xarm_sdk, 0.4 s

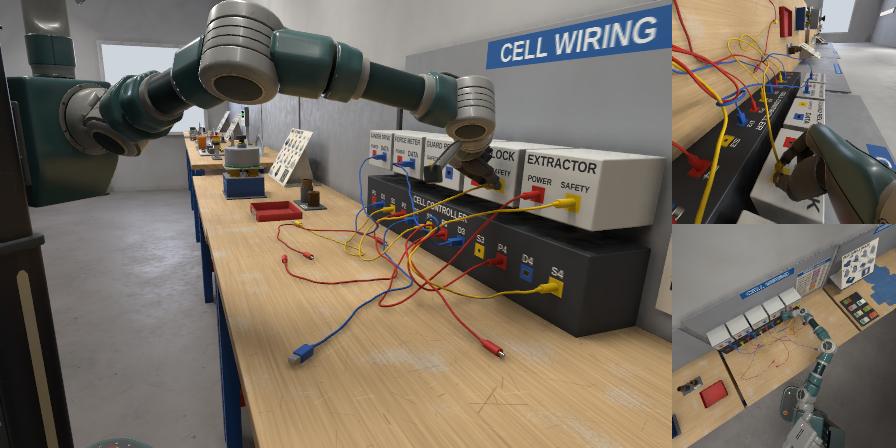R 355 -752 209, 59 -52 -62, 67 74 1, 1, tips 15 36 124, 16 58 127, 6 46 62, -10 43 55, -22 42 51. Base. Camera -489 -848 339, 87 42 -25, 44 -90 1
arm.set_servo_cartesian([355.1, -751.7, 209.3, 179.2, 52.0, 137.3])
arm.set_gripper_position(6)
arm.move_thumb(14.7, 36.0, 124.2)
arm.move_index(16.4, 57.6, 126.8)
arm.move_middle(6.4, 45.7, 62.3)
arm.move_ring(-10.0, 42.8, 55.5)
arm.move_little(-22.4, 42.5, 51.0)
base.move(0.0, 0.0, 0.0)

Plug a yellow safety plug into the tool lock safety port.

arm.set_servo_cartesian([354.5, -750.5, 208.5, 179.3, 52.2, 137.2])
arm.set_gripper_position(10)
arm.move_thumb(14.7, 35.0, 124.2)
arm.move_index(15.8, 59.0, 126.9)
arm.move_middle(6.3, 45.7, 62.3)
arm.move_ring(-10.5, 42.4, 55.9)
arm.move_little(-22.1, 42.4, 51.2)
base.move(0.2, -0.2, 0.1)
